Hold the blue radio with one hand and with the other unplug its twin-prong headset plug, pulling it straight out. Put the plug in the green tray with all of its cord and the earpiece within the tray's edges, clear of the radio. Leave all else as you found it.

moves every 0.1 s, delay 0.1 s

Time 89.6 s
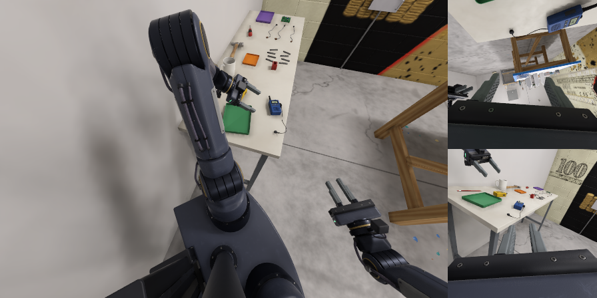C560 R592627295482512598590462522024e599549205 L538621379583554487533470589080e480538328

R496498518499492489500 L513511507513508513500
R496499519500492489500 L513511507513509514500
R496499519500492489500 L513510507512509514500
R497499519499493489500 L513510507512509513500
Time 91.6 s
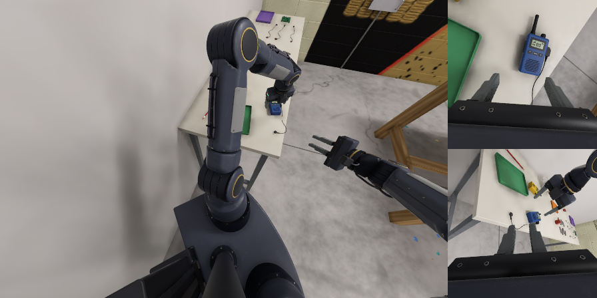C560 R586626336451544575515419557024e590552235 L567643399508594533598487514080e507545341

R498499516500493490500 L513505509512508512500
R498499515500494491500 L511505507510507510500
R498499509500496494500 L507503505507505506500
L503501501504503503500
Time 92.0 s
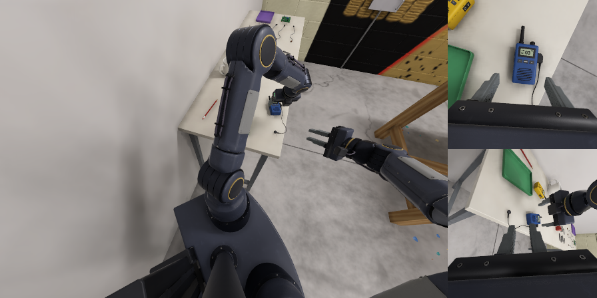C560 R585626342450550571501418558024e588553240 L571645402499590544600499504080e515548342

hold
R500499499
hold
hold
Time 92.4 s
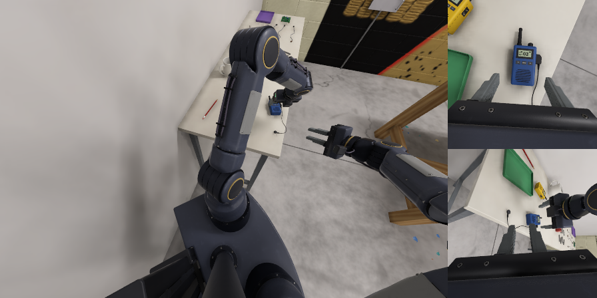C560 R585626342450550571500418558024e587553241 L571645403499589546600500502080e517548342

R499499498
hold
L499498498
hold
L499498498
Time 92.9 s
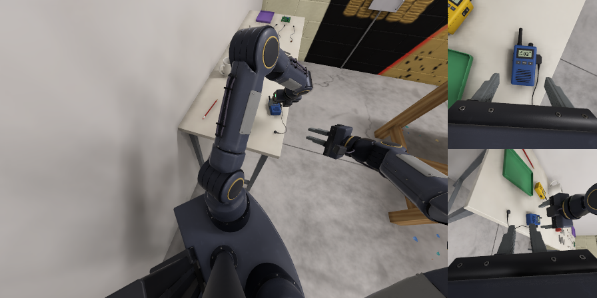C560 R585626342450550571500418558024e587553241 L571645402499589546600500502080e517548342

hold
hold
L500510503
L501520507
L501525508
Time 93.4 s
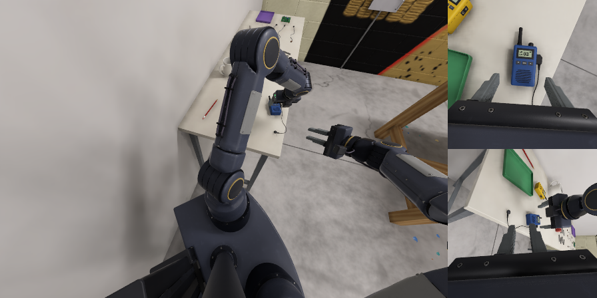C560 R585626342450550571500418558024e587553241 L571648404499589546600500502080e517549343

L501521506
L500519504
L500516504
L500510502
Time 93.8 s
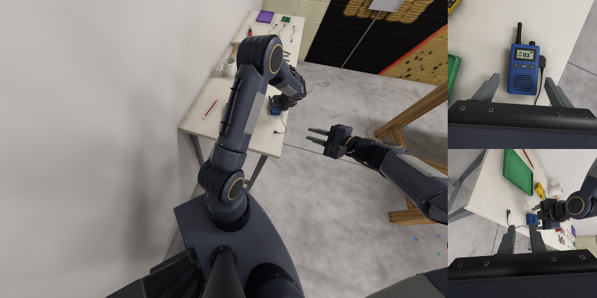C560 R585626342450550571500418558024e587553241 L572658407499589546600500502080e522555347

hold
hold
L499499498500500500460
L499499499500500500460
L499499499500500500460
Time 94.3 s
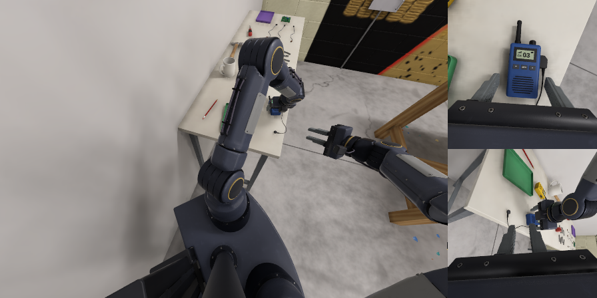C560 R585626342450550571500418558024e587553241 L572659407499589546600500502080e523555347

hold
hold
L500499498500500500460
L500499499500500500460
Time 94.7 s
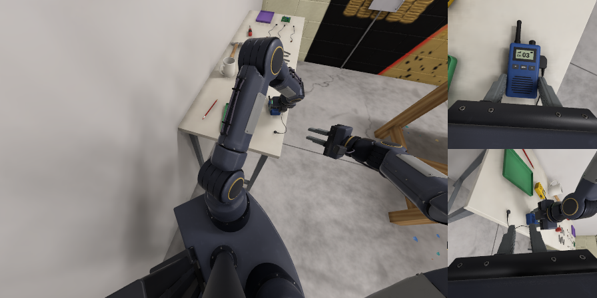C560 R585626342450550571500418558024e587553241 L572659407499589546600500502055e523555347

L500499499500500500490
L499499499500500500490
L499499498500500500490
hold
hold
L500499499
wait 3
L497486496499503499500
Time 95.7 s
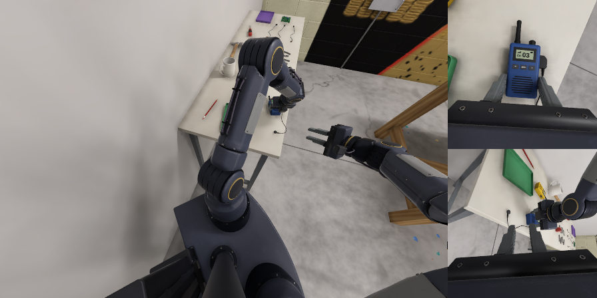C560 R585626342450550571500418558024e587553241 L572659407499589546600500502055e523555347

L494475493498506497500
L493474492497511495500
L494484491495514494500
L496490491495516494500
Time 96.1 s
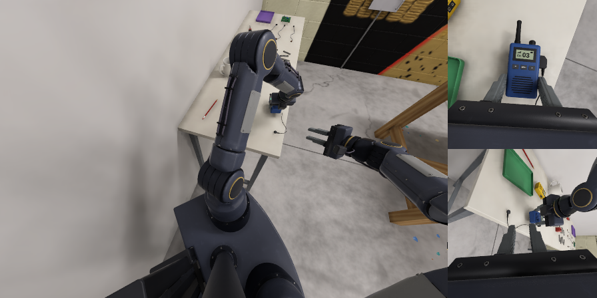C560 R585626342450550571500418558024e587553241 L570652405508590542600495491055e512550345

L496492491495517493500e468499505
L495494490494518493500
R499499500 L494495490494517493500
R497502507501499499500e496505509 L494496488494518493500
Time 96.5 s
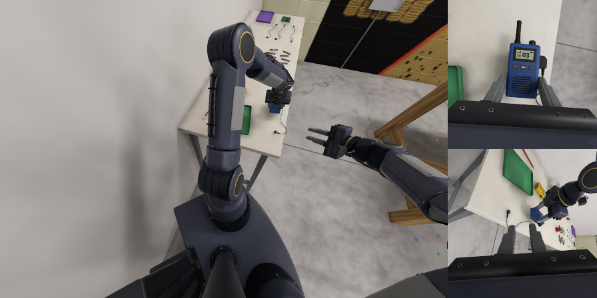C560 R585626342450550571500418558024e587553241 L568649402523592532595486471055e502549346

R494505515 L494496488495517493500
R491508523501498498500 L492496489494518493500
R490509528502498497500 L492496489494518493500
R488511531502498496500 L492496488494518493500
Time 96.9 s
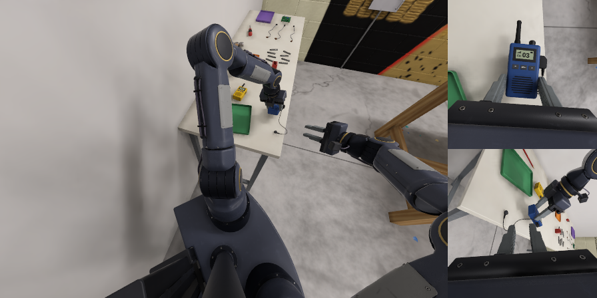C560 R583628350450550570497418557024e585558248 L566648397540590514581472448055e487553350

R488511532502498497500 L493496488495517493500
R488511533502498497500 L493495487494518493500
R488511533502498496500 L492496487494518493500
R488510532503499496500 L492496488494517493500
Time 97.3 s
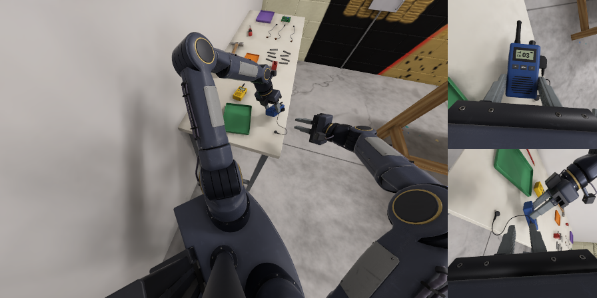C560 R578634363450551570491417555024e582568259 L563646392550586495563460433055e477560353

R488510530503499497500 L491496488494517493500
R491509525502499498500 L492495488495516493500e484523510
R492506519501499498500 L493496490496513494500
R496502510 L495497494498508497500
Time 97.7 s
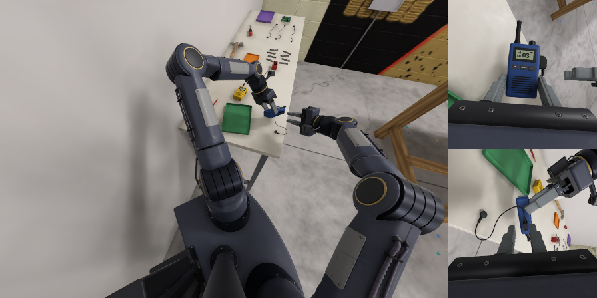C560 R574638374450551570487416552024e579576265 L560645388555581478544450425055e472566355

R498500503501500499500 L498498497499503499500
hold
L500499498
hold
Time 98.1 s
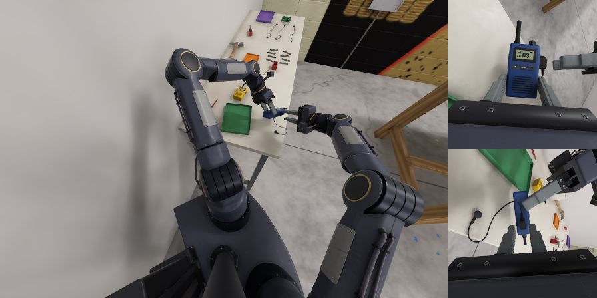C560 R573638377450551570485416551024e578579267 L559645387555579473537447423055e470569356

hold
R500498498
R500498497
hold
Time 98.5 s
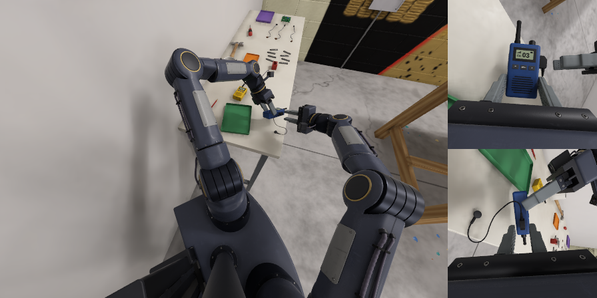C560 R573638377451551570485416551024e578579267 L559645387555579473537447423055e470569356

hold
hold
R496504505500500501500
R492510512
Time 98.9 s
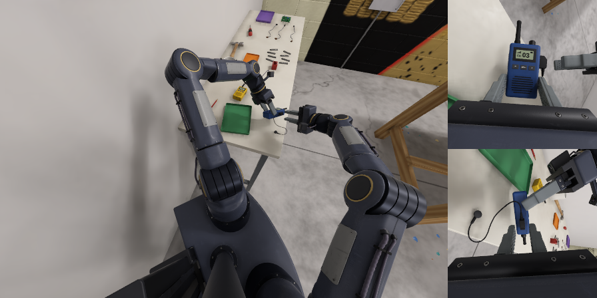C560 R573638377451551570485415551024e578580268 L559645387555579473537448423055e470569356

R490512515
R492510513
R495505507
hold
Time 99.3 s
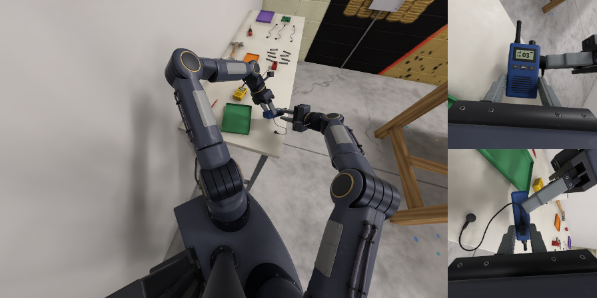C560 R570643383450551570486416552024e575588272 L559645387555579473537448423055e470569356

hold
R500498498500500500476
hold
hold
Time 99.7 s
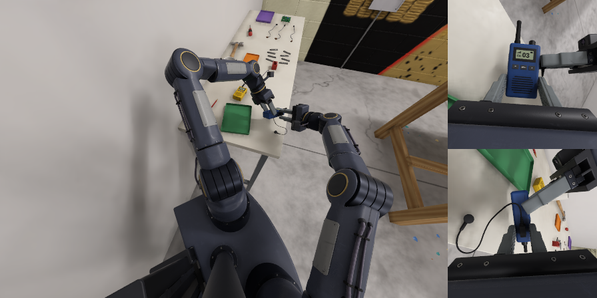C560 R570643384450551570486416552017e575588272 L559645387555579473537448423055e470569356

hold
hold
L499498499500500499500
hold
hold
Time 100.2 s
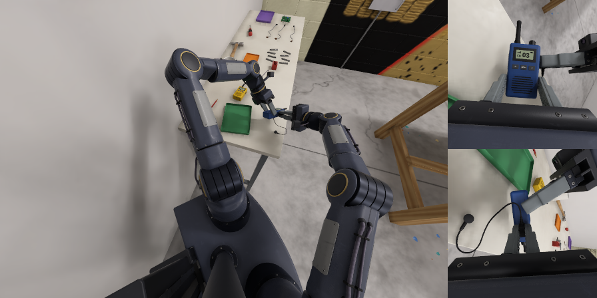C560 R570643384450551570486415552009e575588272 L559645387555579473537447424055e470569356

hold
hold
R501498495500501500500
R502496493499501499500
R504494490499502498500
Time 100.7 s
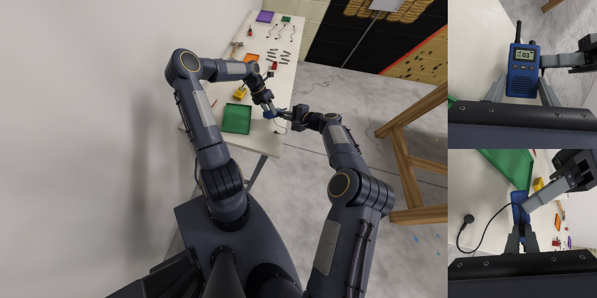C560 R570643383451551570486416552009e575586271 L559645386556578472536447423055e470569356

R504492489499502498500
R506491487499502498500 L498500503
R507490487499502498500
R507490486499502498500e498482493
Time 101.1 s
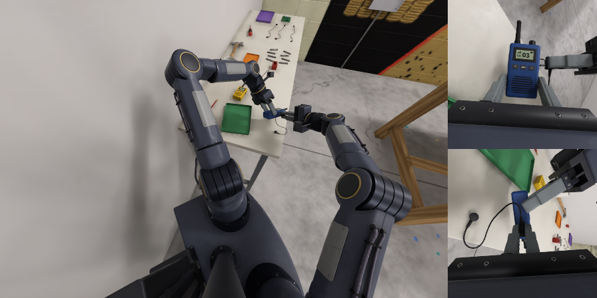C560 R572641380454554571485417553009e576581269 L559645387556578472536447424055e470569356

R504490487
R502493491
hold
hold
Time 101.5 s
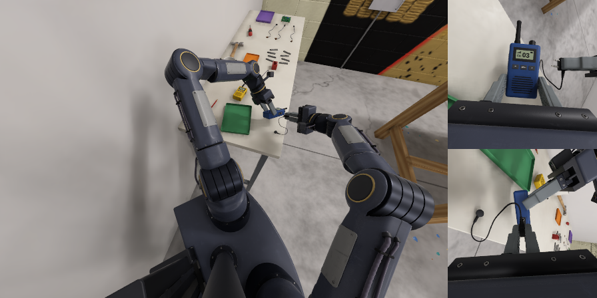C560 R574638376456555571485417554009e576574266 L559645387556578473537447423055e470569356

hold
hold
hold
hold
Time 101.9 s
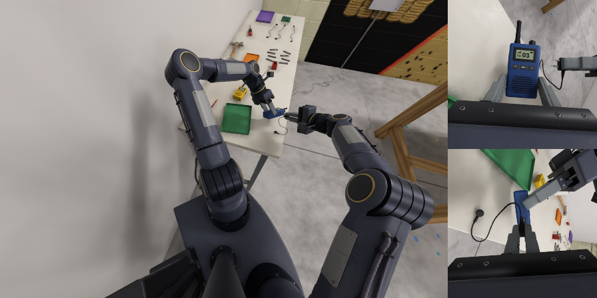C560 R574638376456555571485417554009e576574266 L559645387556578473537447424055e470569356

hold
hold
hold
hold
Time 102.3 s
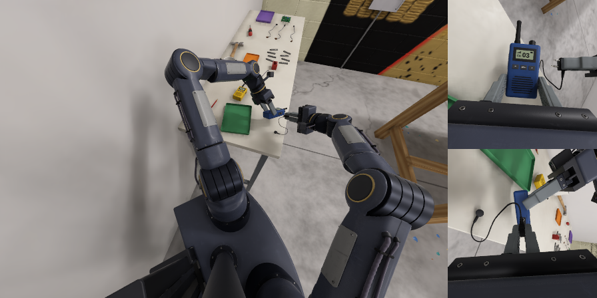C560 R574638376456555571485417554009e576574266 L559645387556578473537447424055e470569356

hold
hold
hold
hold
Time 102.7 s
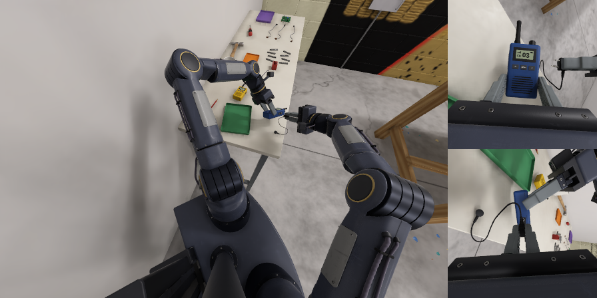C560 R574638376456555571485417554009e576574266 L559645387556578473537447424055e470569356

hold
hold
hold
hold
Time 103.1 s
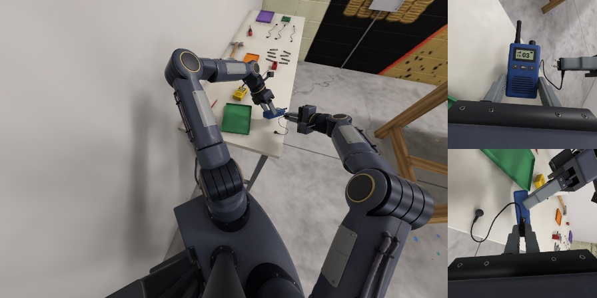C560 R574638376456555571485417554009e576574266 L559645387556578473537447424055e470569356

hold
R499498498500501500500
R497492496499503504500 L502500502502495502500
R494485494499505509500 L504501505504490504500
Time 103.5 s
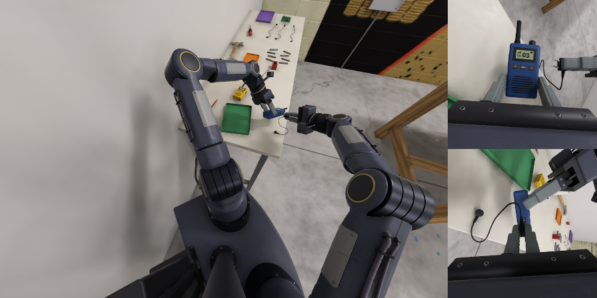C560 R573637376456554572488417555009e576573265 L559645387555579474539448424055e471568356

R492478491498507513500 L507501507505486506500
R491475489498509516500 L507501509505485506500
R489473488498510517500 L507501510506484506500
R489475487498510517500 L506502510506483506500
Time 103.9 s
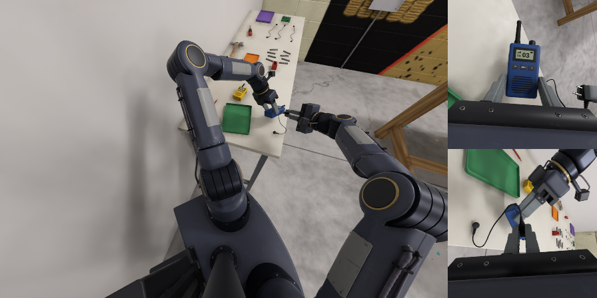C560 R570629373454548575508418557009e576567262 L562646391553584489556456430055e474563354

R488476486498509517500 L507501509506483506500
R488477486498509517500 L507501509506483507500
R488478485497509517500 L506501509506484507500
R487478485497510517500 L506501509506484506500
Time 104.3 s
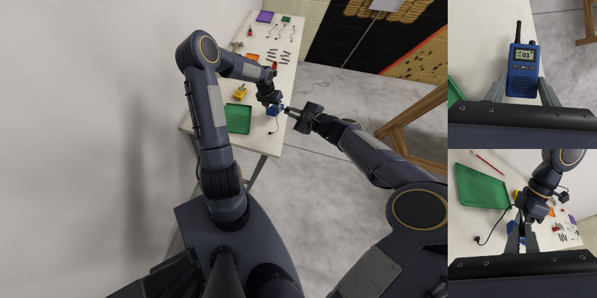C560 R565618367455538580538427556009e578557252 L565648395543590510577469444055e486554350

R486479484498510517500e501483482 L506501509506483506500
R486481483498510517500 L506500509506483506500
R486482482498509517500 L506500509506483507500
R486483482498509517500 L505500509506483507500
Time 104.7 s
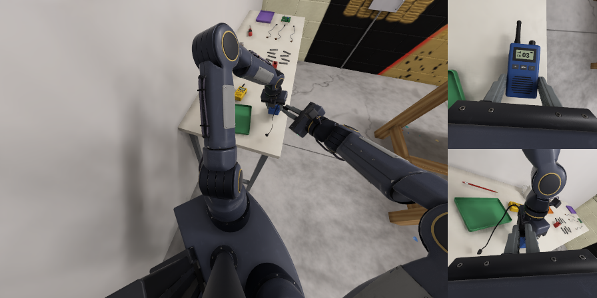C560 R560612362458531585560439552009e579552246 L567649399533591524589479460055e495550347

R484483481498510517500 L505501508506483507500
R484484481498510516500 L505501508506483506500
R486486484498508514500 L504501507506484506500e528503498
R488488486498506512500 L504502507507484506500e528506499
